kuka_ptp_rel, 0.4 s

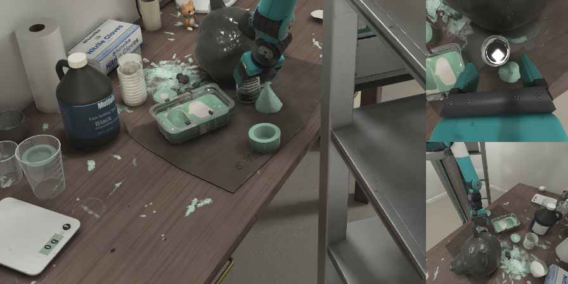R joints -42 87 82 19 -19 -147, 686 204 100, 58 11 -81, 19 -98 0, 79. Torso joints 920. Camera -781 603 1098, 77 -14 -62, -24 -97 -8

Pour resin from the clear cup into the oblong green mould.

PTP_REL {A1 0.88, A2 3.47, A3 -5.89, A4 -0.73, A5 2.01, A6 -1.68}
